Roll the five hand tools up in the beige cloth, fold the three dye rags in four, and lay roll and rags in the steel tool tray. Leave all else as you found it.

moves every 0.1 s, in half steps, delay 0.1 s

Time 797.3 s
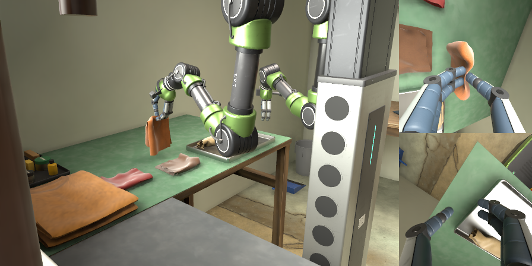C518 R577610656500600509498509400044t500469646i512530647m488530646e609584558 L458589583469591526430459559000t500508646i512492648m488491648e526583490

hold
R506498499500502500500 L506498502
R509498501 L514496505
R517496504500504500500 L525494513
R523496506500506500500 L538492519500498500500
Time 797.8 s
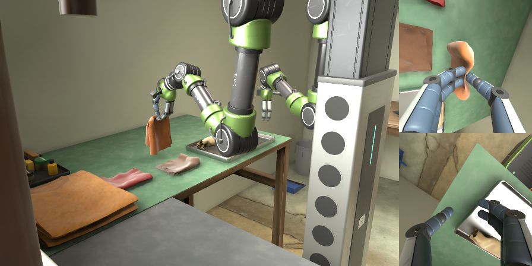C518 R577610656500600509497509400044t500469646i512530647m488530646e609584558 L459589584469591526430459559000t500508646i512492648m488491647e526583490

R529496508500508500500 L548492526
R530496509500508500500 L553492529498498499500
R532494510500508500500 L554492530
R532494510501508498500 L556492529499498497500
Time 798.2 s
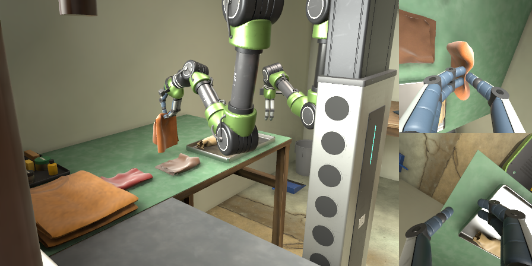C518 R582609657500600508493508401044t500469646i512530647m488530646e609584559 L466588588469591525430460559000t500508646i512492648m488491647e526583492

R533494508501508498500 L556492529499498497500
R533494508501508498500 L556492529499498497500
R533494508500508500500 L554492530499498497500
R532494510500510500500 L554492530
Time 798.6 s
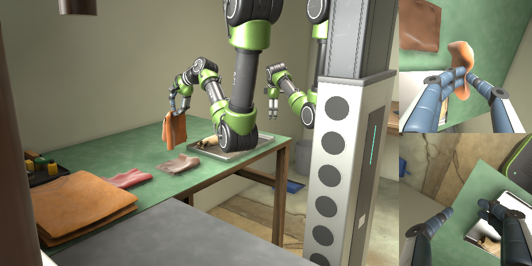C518 R587608659501600509489509401044t500469646i512530647m488530646e609584559 L476587593470592525429461558000t500508646i512492648m488491647e527582495

R532494510500510500500 L554492530498498499500
R533494508500508500500 L554492530498498499500
R533494508500508500500 L552496531
R534496507 L552498531499500497500
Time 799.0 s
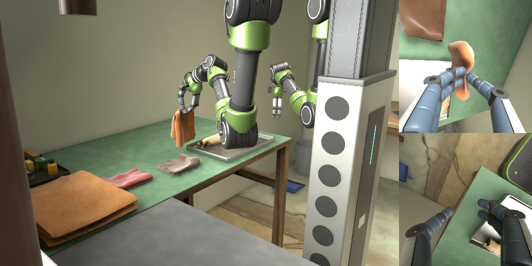C518 R593608661501600508484509402044t500469646i512530647m488530646e608584560 L485586599470592524428462557000t500508646i512492648m488491647e528581500

R533496505501506498500 L552498533498500496500
R533496505501506498500 L552500533
R533494505501508498500 L552500533498500496500
R534494507500508500500 L552500533
